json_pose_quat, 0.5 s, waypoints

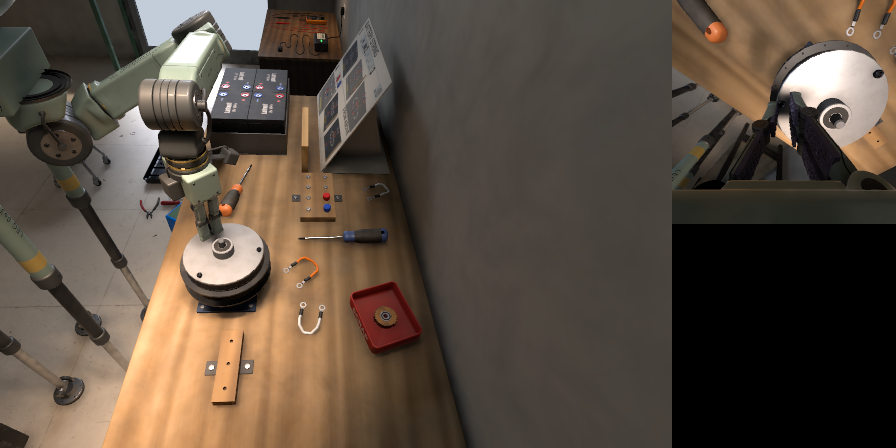R 531 -268 118, 0 0 -100, 55 -83 0, 14. Camera 649 -766 636, 18 66 -73, 98 -19 7
{"arm": {"position": [0.531, -0.268, 0.118], "rotation": [0.001, -0.958, -0.288, 0.000], "gripper": 0.014}}

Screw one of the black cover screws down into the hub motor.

{"arm": {"position": [0.534, -0.271, 0.118], "rotation": [0.000, -0.845, -0.534, 0.000]}}
